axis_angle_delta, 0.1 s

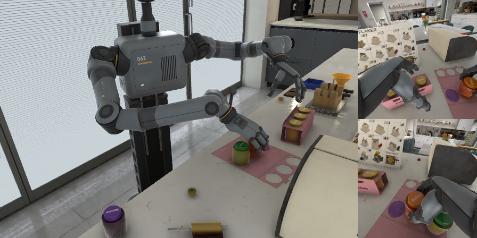R 549 195 61, -15 47 -87, 96 29 -1, 51, tips 17 11 123, 26 78 125, 6 78 125, -15 72 121. L 464 390 164, 25 -43 -87, -87 -49 0, 90, tips 17 7 124, 28 -100 125, 6 -100 125, -17 -99 121. Base. Camera 1218 -373 587, -82 34 -45, 41 91 -5

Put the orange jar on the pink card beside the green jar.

right position: 0.0 -0.1 0.2; rotation: 0.60 0.56 -0.57 0.1; gripper: 3.6; thumb: 0.3 2.0 -0.3; index: -0.1 -1.2 -0.2; middle: 0.0 -0.8 -0.2; ring: 0.0 0.0 0.0
left position: 0.0 0.0 0.0; index: 0.0 0.1 0.0; middle: 0.0 -0.1 0.0; ring: 0.0 0.0 0.0
base: 0.0 0.0 0.0
